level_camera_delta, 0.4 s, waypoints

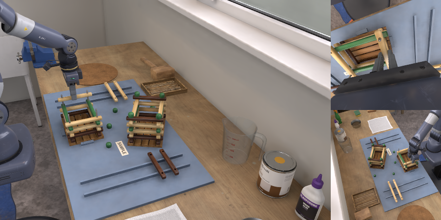R -368 663 1161, 0 100 0, -41 0 91, 15. Base. Camera 794, 1 53 85, 100 -2 0

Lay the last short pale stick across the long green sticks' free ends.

R500524501501499500485 B500499501
